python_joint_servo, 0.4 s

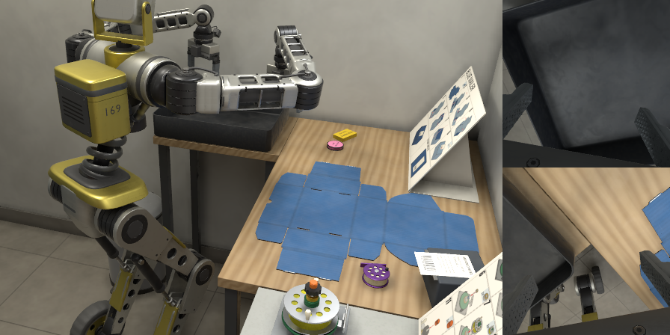R joints 87 38 -75 92 86 -104 53, 480 -185 167, 0 -4 -100, 0 -100 4, 110. L joints 88 38 -77 92 87 -103 53, 481 184 167, 0 4 -100, 0 -100 -4, 110. Torso joints 330. Base. Camera -743 -1147 775, 66 59 -47, 68 -74 3
right.servo_j([1.510, 0.667, -1.316, 1.608, 1.509, -1.818, 0.926])
right.gripper.move(0.110)
left.servo_j([1.534, 0.666, -1.350, 1.602, 1.524, -1.799, 0.927])
left.gripper.move(0.110)
torso.move(0.330)
base.move(0.000, 0.000, 0.000)

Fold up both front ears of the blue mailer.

right.servo_j([1.510, 0.671, -1.315, 1.610, 1.510, -1.819, 0.925])
left.servo_j([1.534, 0.665, -1.350, 1.605, 1.525, -1.799, 0.922])
base.move(0.007, 0.000, -0.200)
